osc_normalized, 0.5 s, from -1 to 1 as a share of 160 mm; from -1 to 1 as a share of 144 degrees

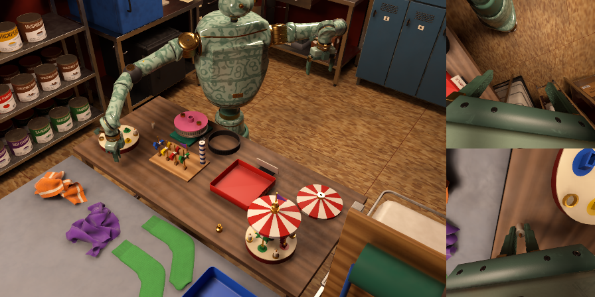R 388 -670 59, 0 -2 -100, -91 41 0, 17. L 327 357 341, 0 0 -100, 0 100 0, 110. Base. Camera 1900 -580 1352, -73 21 -65, 27 96 1

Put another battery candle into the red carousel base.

[-0.548, 0.067, 0.124, 0.000, 0.000, 0.000, 1.00, 0.000, 0.000, 0.000, 0.000, 0.000, 0.000, -1.00, 0.000, 0.000, 0.000]
